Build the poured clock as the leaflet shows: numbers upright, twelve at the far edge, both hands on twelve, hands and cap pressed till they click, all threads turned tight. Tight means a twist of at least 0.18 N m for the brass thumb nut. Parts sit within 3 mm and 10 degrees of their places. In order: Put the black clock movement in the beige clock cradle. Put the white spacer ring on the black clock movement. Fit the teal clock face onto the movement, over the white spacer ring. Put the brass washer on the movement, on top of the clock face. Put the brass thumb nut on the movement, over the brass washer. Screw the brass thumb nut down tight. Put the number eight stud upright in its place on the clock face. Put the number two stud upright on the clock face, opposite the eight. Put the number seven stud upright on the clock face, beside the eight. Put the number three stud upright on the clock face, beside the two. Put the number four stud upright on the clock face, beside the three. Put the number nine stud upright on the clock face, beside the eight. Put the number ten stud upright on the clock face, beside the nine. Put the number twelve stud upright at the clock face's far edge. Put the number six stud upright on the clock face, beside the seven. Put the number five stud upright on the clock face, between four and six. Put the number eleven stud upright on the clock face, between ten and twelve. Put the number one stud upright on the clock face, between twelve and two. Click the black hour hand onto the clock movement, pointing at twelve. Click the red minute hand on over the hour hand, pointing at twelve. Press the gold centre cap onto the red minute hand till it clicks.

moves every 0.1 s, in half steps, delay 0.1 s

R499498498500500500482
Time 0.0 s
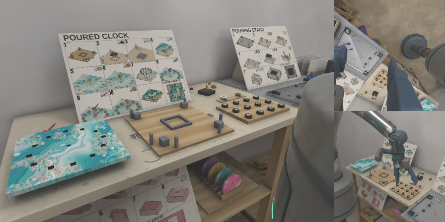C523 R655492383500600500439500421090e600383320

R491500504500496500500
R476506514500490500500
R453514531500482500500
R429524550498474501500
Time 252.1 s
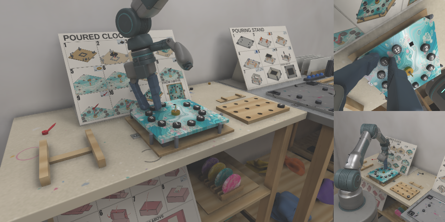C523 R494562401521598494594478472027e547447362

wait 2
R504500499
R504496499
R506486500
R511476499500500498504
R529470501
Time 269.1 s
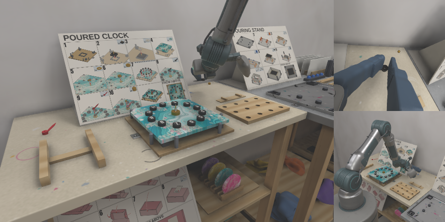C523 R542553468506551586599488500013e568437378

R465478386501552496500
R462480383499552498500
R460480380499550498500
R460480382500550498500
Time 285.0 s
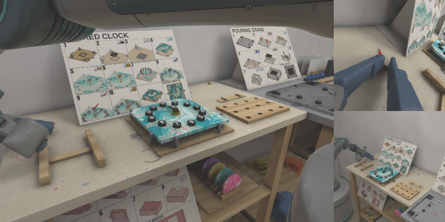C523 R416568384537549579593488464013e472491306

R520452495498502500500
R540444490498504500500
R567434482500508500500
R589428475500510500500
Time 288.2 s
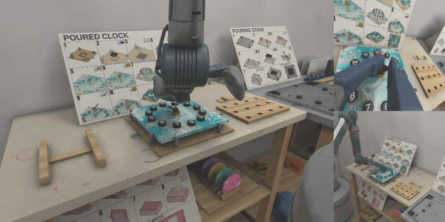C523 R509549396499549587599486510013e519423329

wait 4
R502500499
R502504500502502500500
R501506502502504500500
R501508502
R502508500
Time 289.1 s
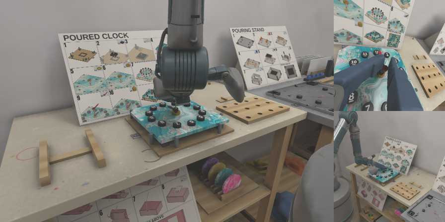C523 R510550396500549587599486508013e518425330

R502510499
R500510498
R500508498
R500504498
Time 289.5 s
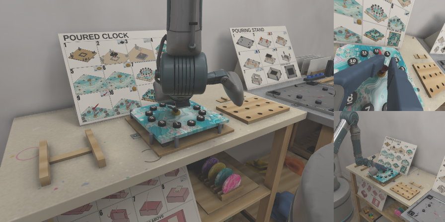C523 R510552396500549587599486508013e517427332

R500500498
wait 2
R502500499
hold
R502498500
R500498500
hold
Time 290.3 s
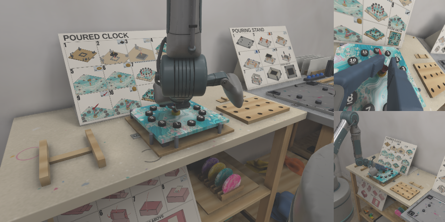C523 R510553396500549587599486508013e517428332

R499498496
R501498494
R503498495
R505498497
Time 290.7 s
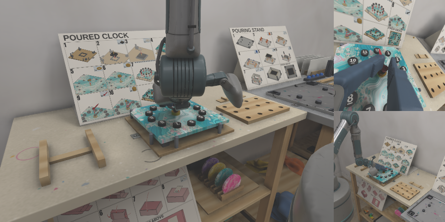C523 R510553396500549587599486508013e516428332

R504496499
R502498499
R500498498
hold
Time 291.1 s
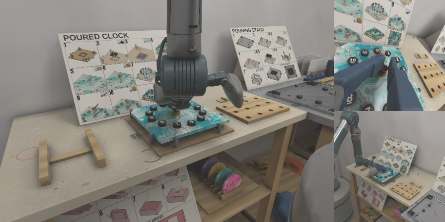C523 R510553397500549587599486508013e517428332

hold
R500500498
R500504498
R500510498
R500512498
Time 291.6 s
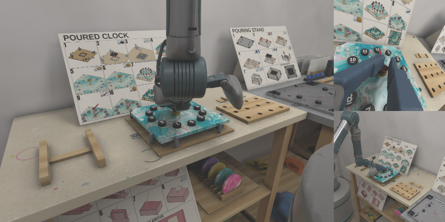C523 R510554397500549587599486508013e516428333

R500510498
R501512496
hold
hold
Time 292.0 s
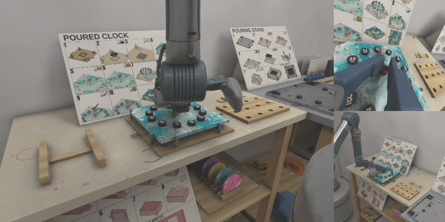C523 R510555397500548588599486507013e515430333

R500508498
R500506498
R500502498
R500496498
R500494498
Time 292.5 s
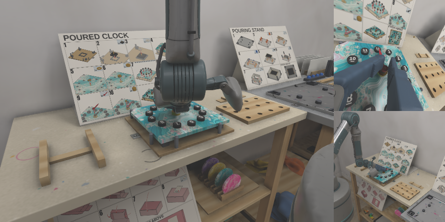C523 R510555397500549587599486508013e515430333

R500492498
R503490497
hold
hold
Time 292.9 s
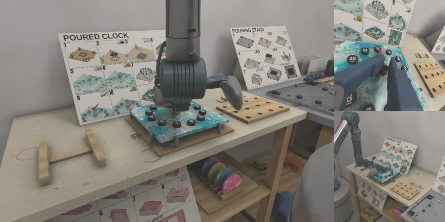C523 R510554397500549587599486508013e516429333

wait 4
R500498498
R500500498500500500510
R500500498500500500507
hold
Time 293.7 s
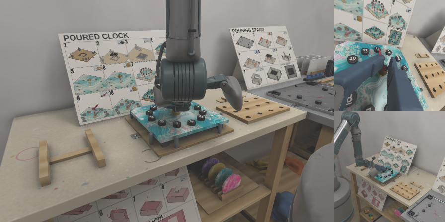C523 R510555397500549587599486508013e516429333

hold
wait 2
R501496496
R503490497
R504474499
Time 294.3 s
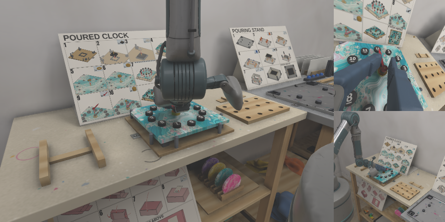C523 R510554396500549587599486508020e516429333

R507462506
R517464529500504500500
R531476555500506500500
R547494584500506502500
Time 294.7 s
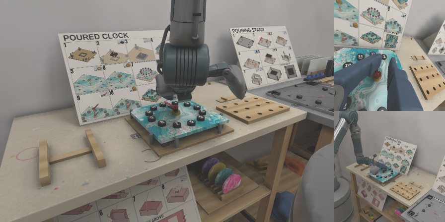C523 R512548401502549587599486506020e520424331

R555506601500506502500
R559514608500508500500
R559514608500508500500
R559512608502510500500
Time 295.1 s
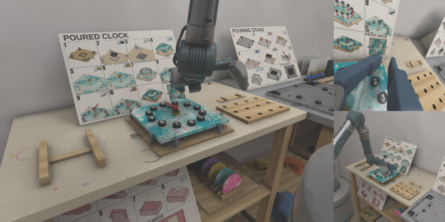C523 R523550423506549587599486501020e531427341

R559512608502510500500
R555512607502512500500
R555512609502512500500
R553512608502512500500
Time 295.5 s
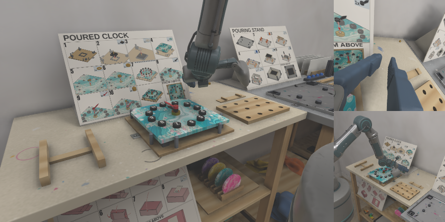C523 R535553447513549586599486493020e539435352

R552512610502510500500
R550512610502508500500
R548514611501508502500
R545514613501508502500
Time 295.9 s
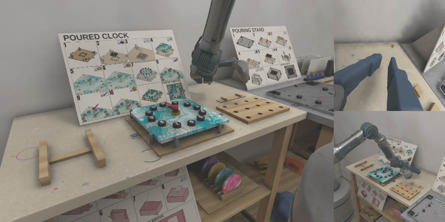C523 R546557471519548586598487486020e546446361

R545514613500506500500
R544514610500506500500
R543514606502506500500
R531510582
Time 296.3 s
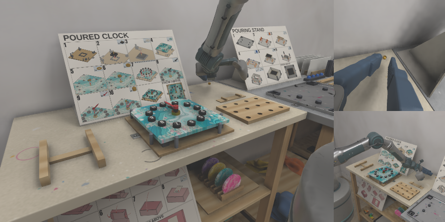C523 R556560496523549584597487481020e552463370

R520506553502502500500
R507498522
R501498504
hold
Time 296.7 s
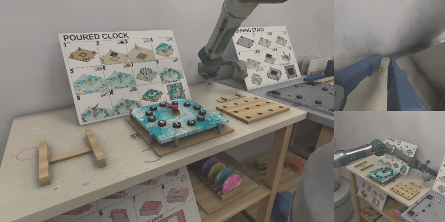C523 R559562507525549584597487479020e554477373

hold
hold
hold
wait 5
R498504500500500500497
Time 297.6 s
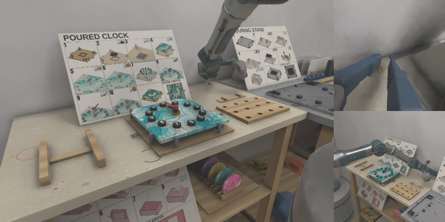C523 R559562507524548584597487479020e554478374

R493514502
R491522504
R493524504
R496518501502500499500
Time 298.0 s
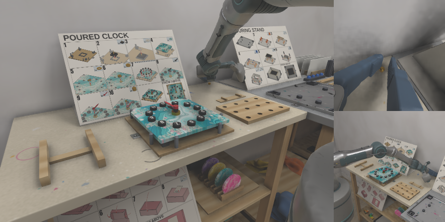C523 R558566508525548584597487479017e554482374

R499512498
R499506496
R499502498
hold
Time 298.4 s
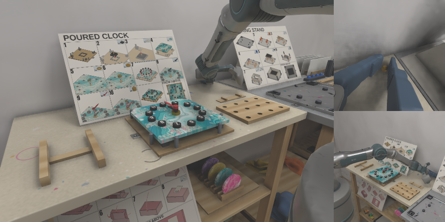C523 R557569509525548584597487479017e553487374

hold
R499502496500500500492
R499500496500500500492
R499500496500500500492
R499500496500500500486
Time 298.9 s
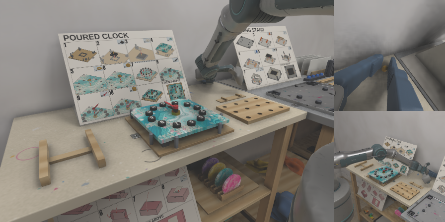C523 R557569509525547584597487479014e553487374

hold
hold
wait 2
R499494496
R499488496
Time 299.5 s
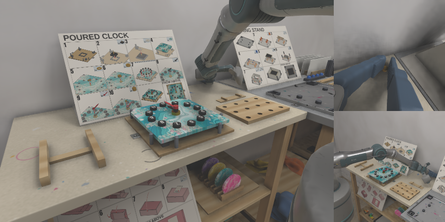C523 R557569509525547584597487478011e553487374

R501474496
R502462492
R499460479500502500500
R493464461500506500500
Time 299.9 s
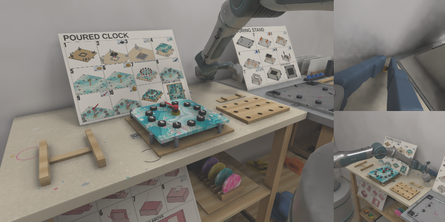C523 R557565509525547584597487479011e553483374

R485468428498512500500
R483472399498518500500
R481472382498522500500
R479474379498522500500
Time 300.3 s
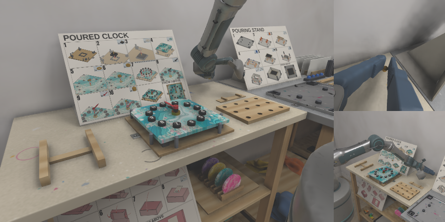C523 R554559495531548582595487472011e549467370

R479476379496522499500
R477478379496524499500
R471480381498528500500
R460484382499530498500
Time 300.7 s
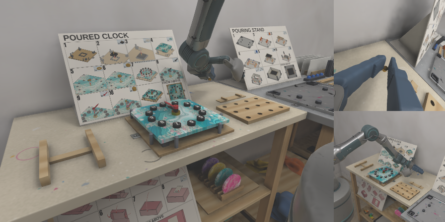C523 R550554470543549576590487458011e541450362

R451488386499532498500
R446490387499534498500
R444490389499536498500
R442490386499536498500
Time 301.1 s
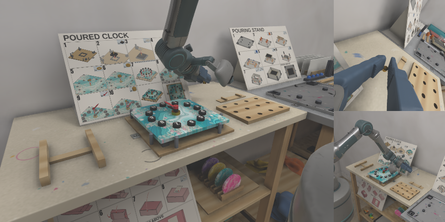C523 R540551446559548565578486440011e528444353

R441492386498536500500
R441492386498536500500
R440494388497538497500
R442496386497538497500
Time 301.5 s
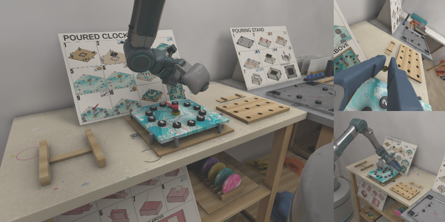C523 R528550423573548548561485422011e515443345

R442496388499538498500
R445496393498536500500
R456498414498530500500
R471498443498520500500
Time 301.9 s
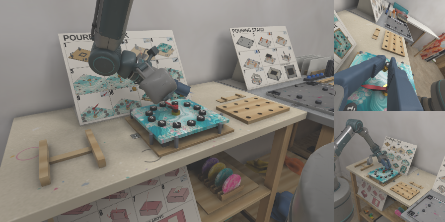C523 R516549400584547527539484409011e505446338

R487498470
R495498488500504500500
hold
hold
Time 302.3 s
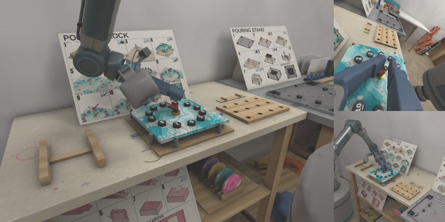C523 R513549392586547519530483406011e502447336

hold
hold
R502498499
hold
R502498500
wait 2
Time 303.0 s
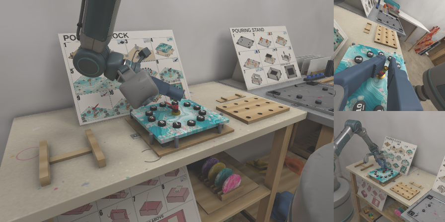C523 R512549393586547519530483406011e502448337

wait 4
R503500497
R503502497
R503504497
R501506496
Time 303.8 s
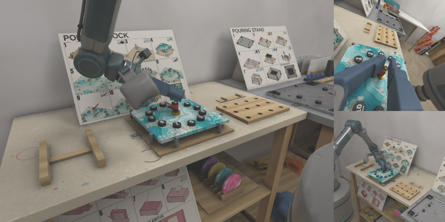C523 R513550393586547519530483406011e502448337

R501508496502500500500
R501510496
R501508496
R500506498
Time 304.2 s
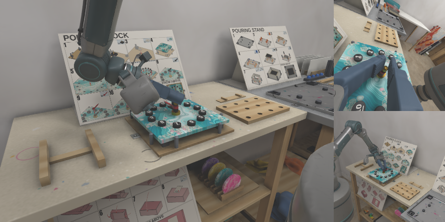C523 R513552392586547519530484406011e502449337

hold
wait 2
R502500499
R502502499
R502506499
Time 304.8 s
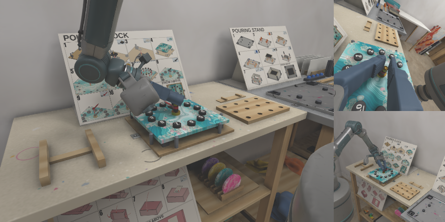C523 R513553392586547519530484406011e501450337

R502510499
R502512499
hold
R503512497
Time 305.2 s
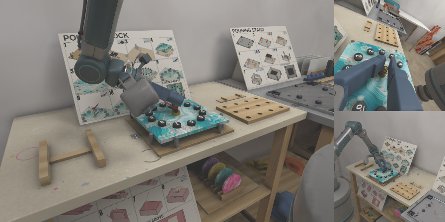C523 R513553392586546520530484406011e501451337

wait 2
R503510497
R503508497
R503502497
R503496497
R503494497
R503492497
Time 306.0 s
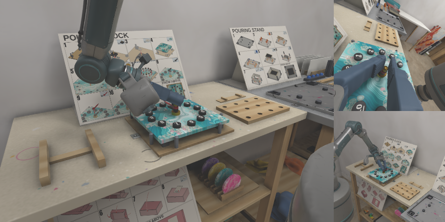C523 R513553392586547519530484406011e501450337

hold
R500492498
R500494498
hold
